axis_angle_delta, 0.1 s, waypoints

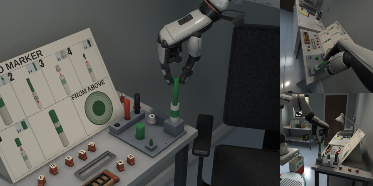R 574 -112 194, 1 8 -100, 65 76 7, 4, tips 21 47 177, 23 81 178, 9 64 89, -14 60 80, -31 59 73. Camera -64 743 812, 57 -63 -53, -74 -67 -1

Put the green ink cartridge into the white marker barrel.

position: -0.4 0.3 -0.5; rotation: -0.66 -0.75 0.02 1.7; gripper: 0.1; thumb: 0.3 1.4 -0.3; index: 0.2 -1.3 -0.4; middle: 0.0 0.0 0.0; ring: 0.0 0.0 0.0; little: 0.1 -0.1 0.0
